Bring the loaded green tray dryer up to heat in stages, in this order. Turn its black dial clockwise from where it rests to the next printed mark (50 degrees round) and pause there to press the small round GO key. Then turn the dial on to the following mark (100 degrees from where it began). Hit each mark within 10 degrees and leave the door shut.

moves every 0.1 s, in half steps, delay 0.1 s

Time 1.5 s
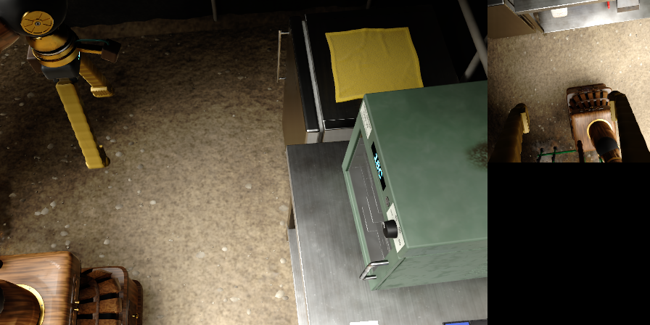C562 R421703379500600500507500400140

hold
R506502500501500499500
R518506499502498496497
R538514498503496489500
R560524497505494482495
R580534492507492478500
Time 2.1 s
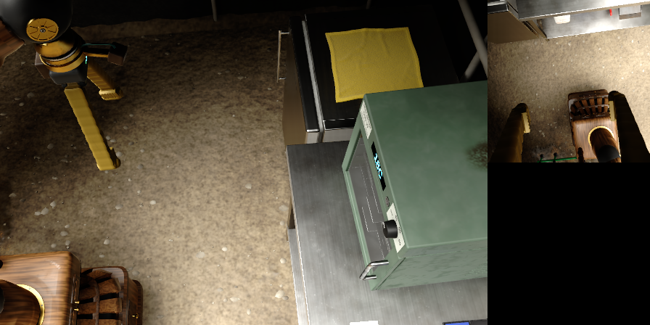C562 R427705378505600502509502400136

R595540489507492472500
R603540488506490468500
R605540485504490466495
R604540481502488466500
R602540478500488465497
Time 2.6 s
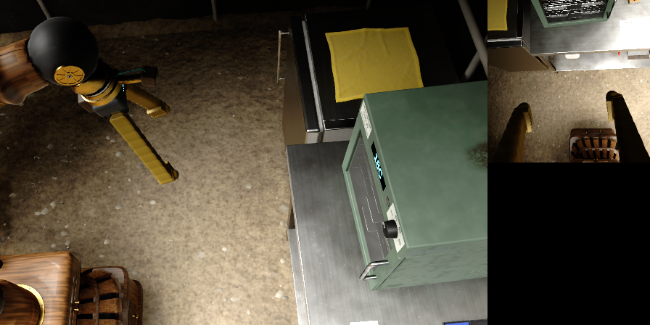C562 R456717375531595509520503402130

R600540476499488463500
R602542475497488464497
R601542471496488463500
R599542469493488463500
R596542466492488461497
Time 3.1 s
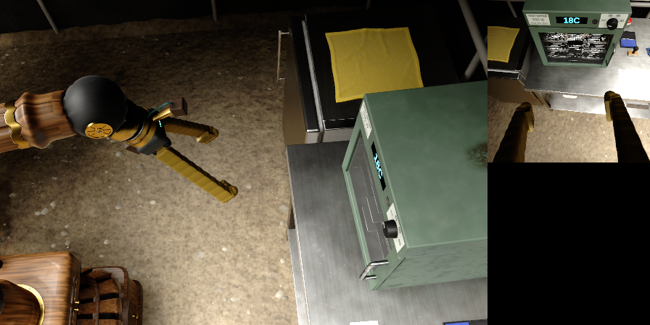C562 R480727369554583512530494405124

R595544468489488461495
R589540467486488461500
R587540467486488461497
R582538466486490464500
R581538467486490464500
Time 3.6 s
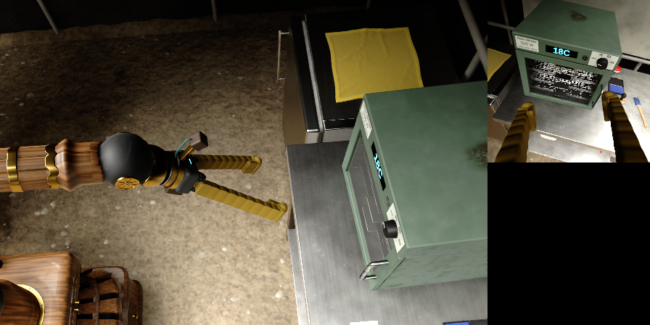C562 R504738360577563513536474411116

R578536467483490464500
R577534468482492462495
R575532470482494465500
R572530467482494465496
R573530464482494465500
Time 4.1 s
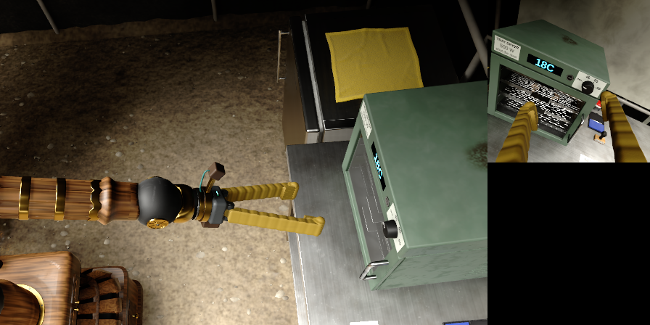C562 R525748353592538512532450420110

R572530467481494464500
R569528469482496465500
R568526471483498467496
R561526475484500471500
R551522478486500475500
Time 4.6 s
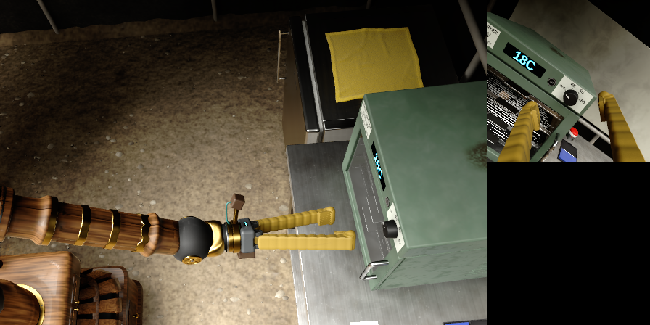C562 R544755344599512513517430431104

R538516485491500481500
R524510491494502487500
R512504495496502493500
R503500497
R501500499
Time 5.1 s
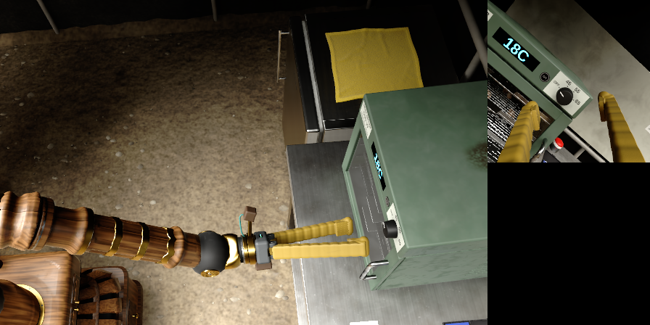C562 R551759341599500512508423436104

hold
R500500500500500500460
R508502503500500500460
R522504510500500500460
R540508515
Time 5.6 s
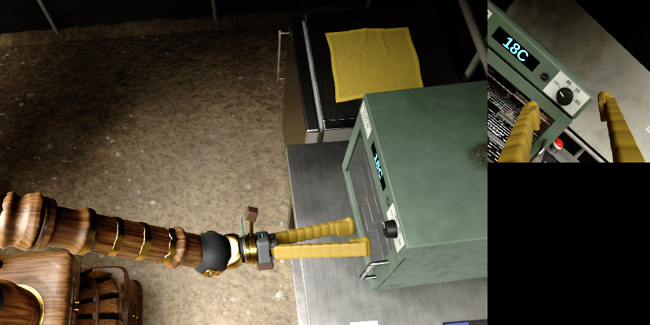C562 R553759342599500512508423436101

R553508514500502500460
R555504513500502500464
R549502509500500500464
R538500506
R527498503
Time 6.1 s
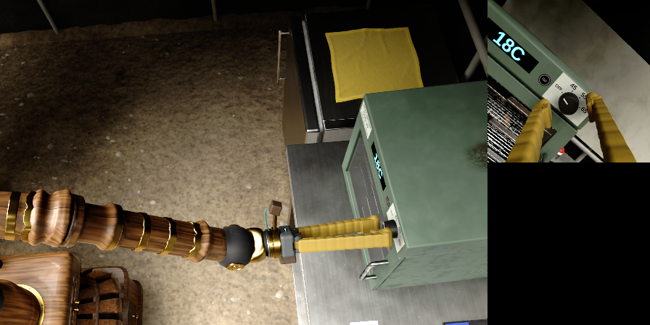C562 R566760345599500511507423436059

R513498502
hold
R500500500500500500482
hold
hold
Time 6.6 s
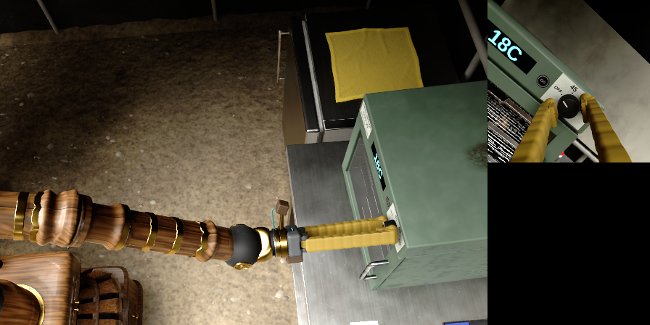C562 R569760345599500511507423436038

hold
hold
hold
hold
R500498500508500500500
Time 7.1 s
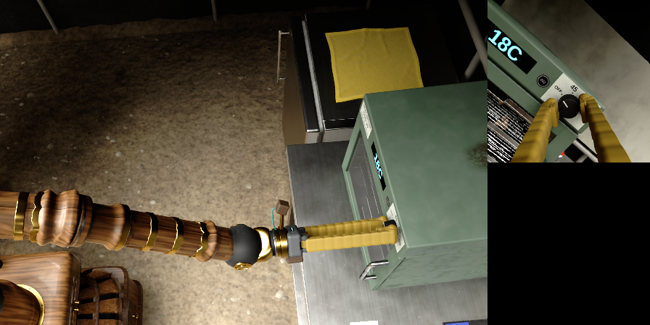C562 R569760345599500511507423436037

R500498500523500501500
R500498500544500504500
R500498500566500507500
R500498500580500508500
R500498500583500508500
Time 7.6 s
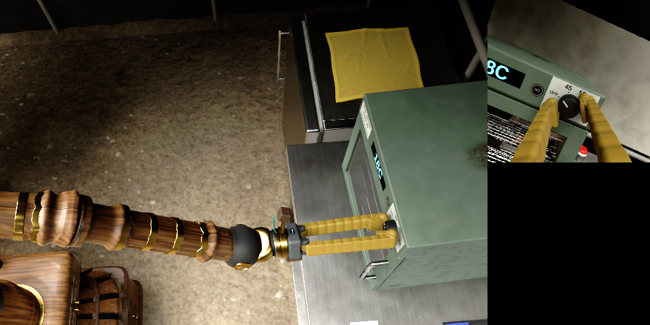C562 R569760345599500511510454412037

R500498500570500506500
R500498500551500505500
R500498500528500504500
hold
hold
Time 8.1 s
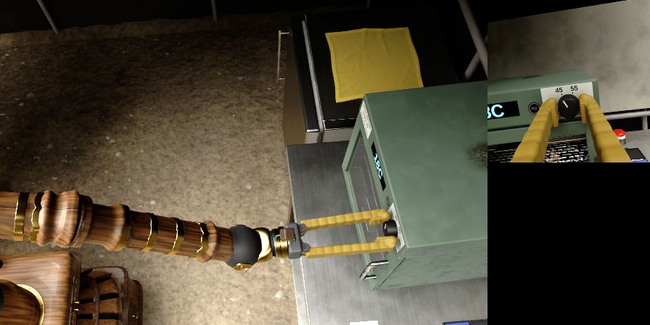C562 R569760345599500512512500401036

hold
hold
R500498500500502500518
hold
hold
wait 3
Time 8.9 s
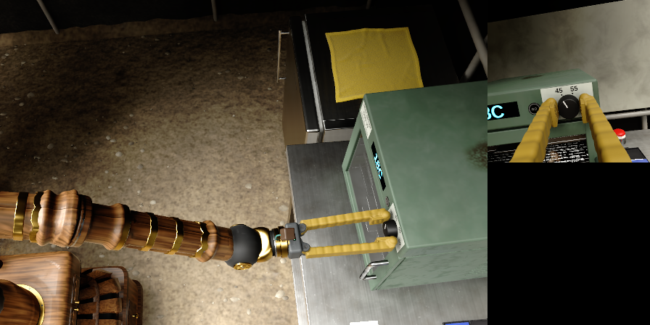C562 R569760345599501511511500401042

hold
hold
R496500498
R486500496
R473500497
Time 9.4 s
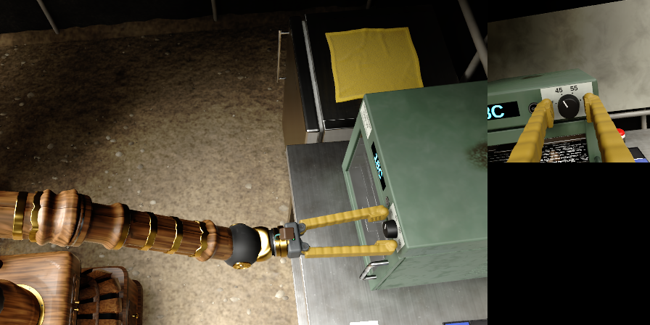C562 R568760345599501511511500401055

R466498501
R463498512500498500500
R468498540500496500500
R478498568500494500500
R493500585500494500500
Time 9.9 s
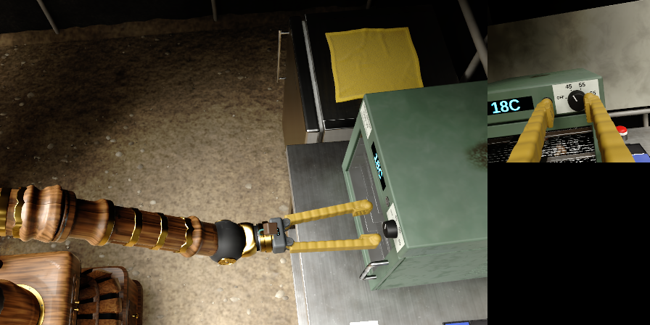C562 R559760353599500513513500401055

R507498588500492500500
R519498572500492500500
R527498551
R527498530
R525500513
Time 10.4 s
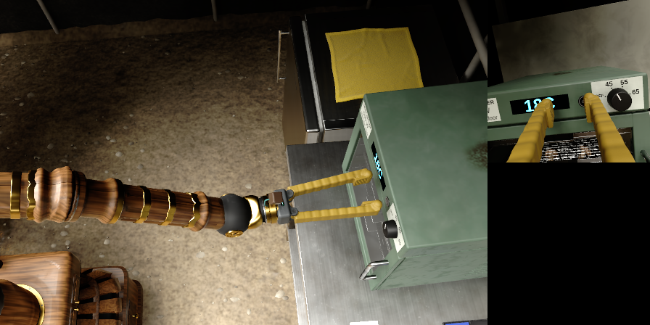C562 R563760369599500517517500401055

R522498504
R518500502
R508500500
R508500500
hold
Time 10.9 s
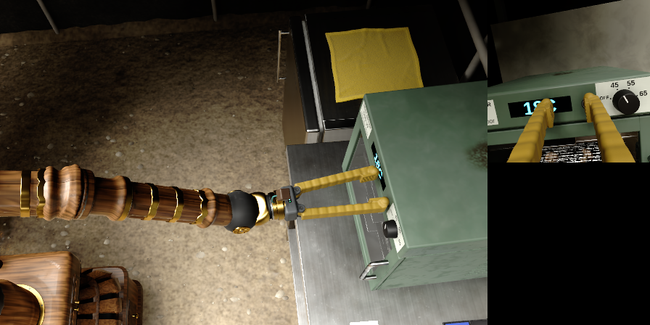C562 R567760370599500516516500401054

R508500500500496500500
hold
hold
R493500498
R478500493
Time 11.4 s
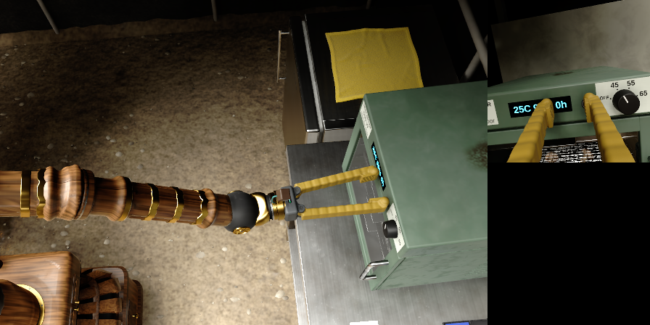C562 R566760370599500517517500401055

R466500474500500500500
R462498456500502500500
R473500435500504500500
R485500419500506500500
R499502412500508500500
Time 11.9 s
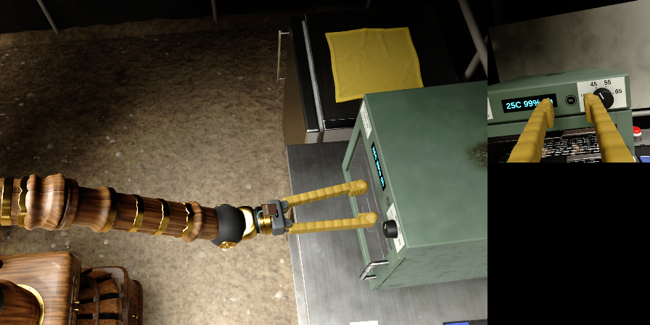C562 R559760359599500515515500401055

R511502423500508500500
R524502449
R529498476
R530498494
R530500503500502500490
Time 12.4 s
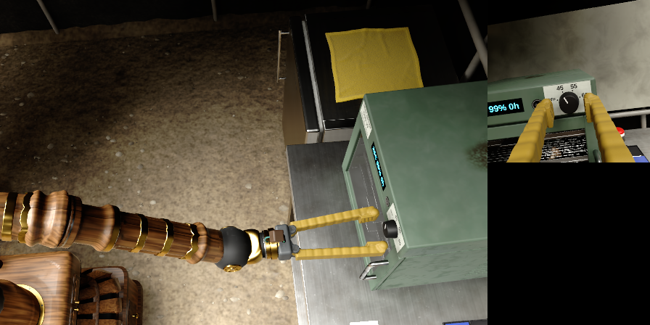C562 R564760345599500512512500401055

R525500504
R515500502
R507498502
hold
R500498500
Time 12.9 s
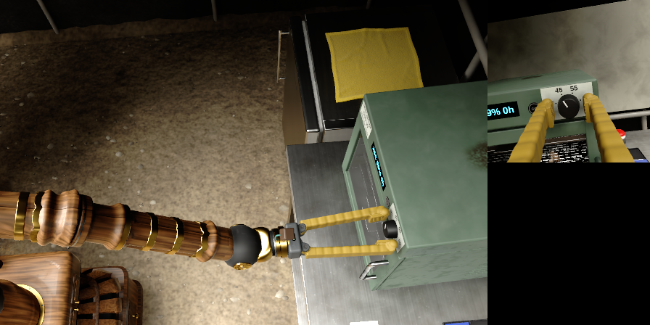C562 R569760345599500511511500401049

R499498499500500500482
hold
R500500500
hold
hold
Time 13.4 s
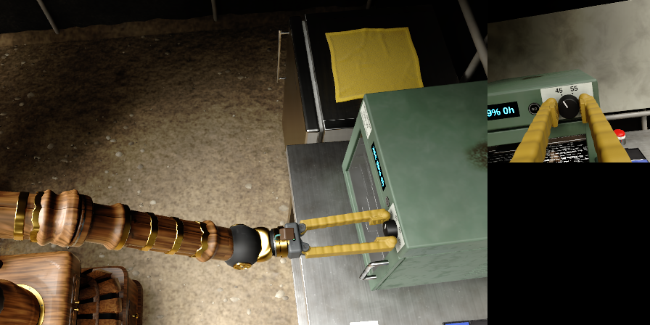C562 R568760345599500511511500401037

hold
R500500500503500500500
R500500500513500502500
R500500500528500504500
R500500500554500505500
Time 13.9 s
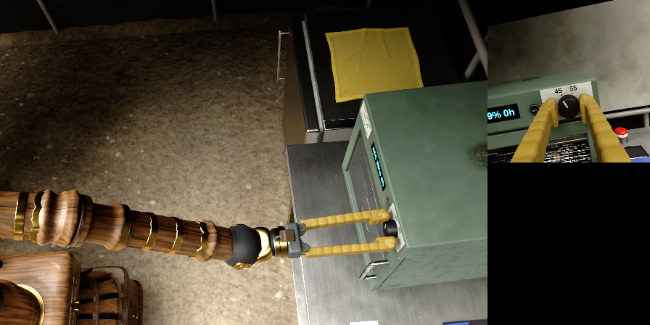C562 R568760345599500511511507401036

R500500500575500508500
R500500500583500508500
R500500500582500510500
R500500500563500507500
R500500500539500505500
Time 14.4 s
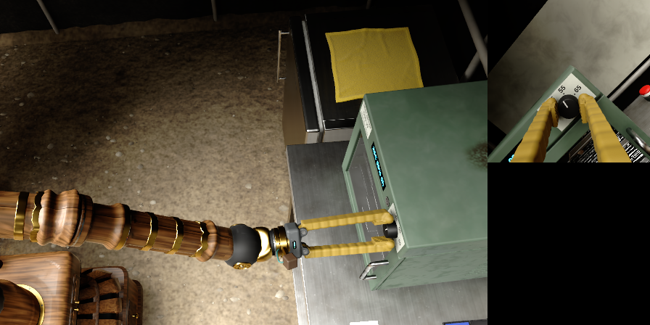C562 R568760345599500511508568427036

R500500500520500501500
hold
hold
R500500500500498500515
hold
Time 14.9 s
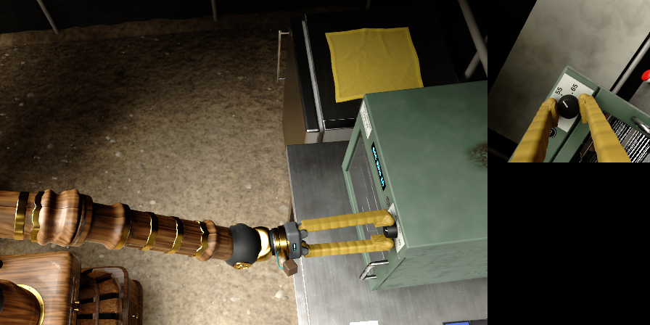C562 R568760345599500511507577437036

hold
hold
hold
R500498500
R497498500500500500528
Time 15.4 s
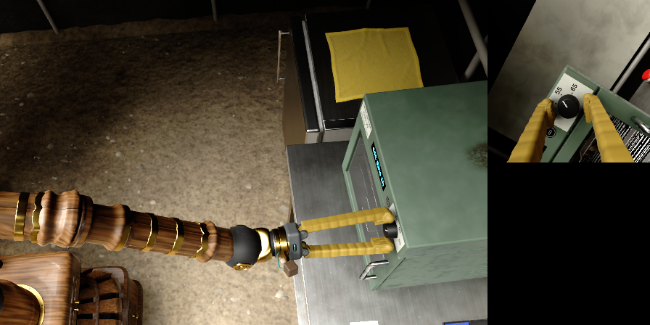C562 R568760345599500511507577437052

R485498498
R466498496
R441498494
R420500492
R413500490
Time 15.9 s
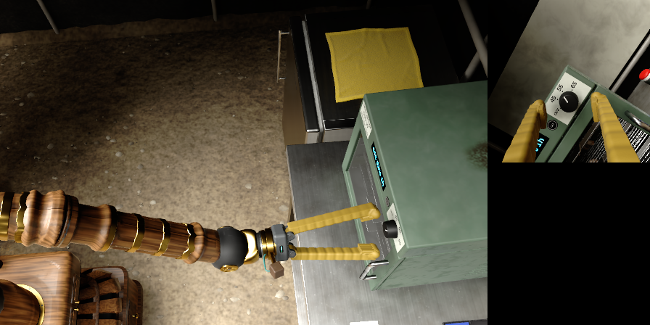C562 R559760344599500511507577437080

R416500490
R432500491
R455500495
R477502499
hold
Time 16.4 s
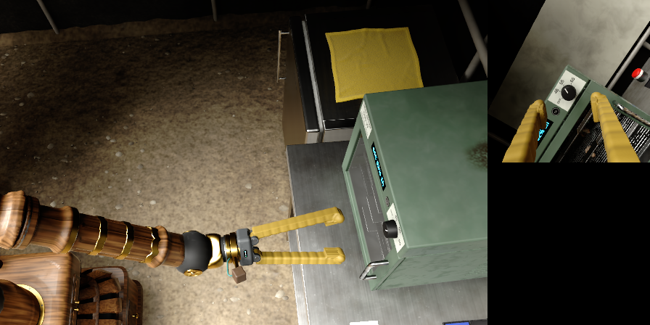C562 R541760342599500511507577437080

hold
hold
hold
hold
hold
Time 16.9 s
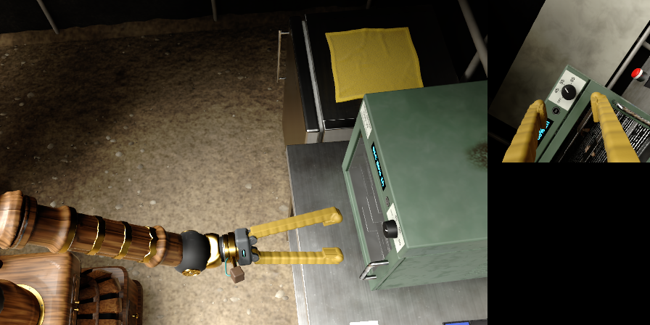C562 R541760342599500511507577437080

hold
hold
hold
hold
hold
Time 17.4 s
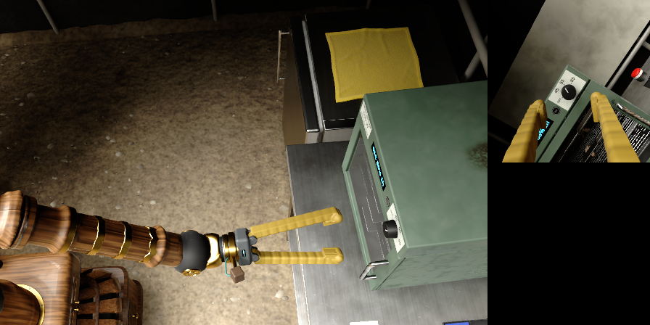C562 R541760342599500511507577437080

done
